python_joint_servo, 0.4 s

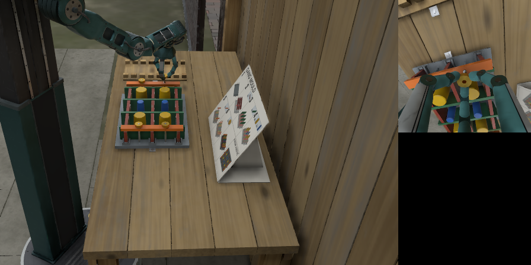R joints -77 45 49 40 -91 95, 132 535 128, 0 0 -100, 96 -27 0, 22, tips 0 -19 151, 16 9 151, -17 10 152. Torso joints 758. Base. Camera 973 -993 1054, -32 75 -58, 90 42 5
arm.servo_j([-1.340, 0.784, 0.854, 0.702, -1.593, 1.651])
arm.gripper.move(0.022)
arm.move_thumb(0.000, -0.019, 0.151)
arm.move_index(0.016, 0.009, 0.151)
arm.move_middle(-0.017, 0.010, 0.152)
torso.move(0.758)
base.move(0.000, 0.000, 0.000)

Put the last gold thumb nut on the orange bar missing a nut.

arm.servo_j([-1.342, 0.804, 0.808, 0.694, -1.579, 1.643])
arm.gripper.move(0.007)
arm.move_thumb(-0.001, 0.002, 0.140)
arm.move_index(-0.011, -0.002, 0.134)
arm.move_middle(0.013, -0.008, 0.130)
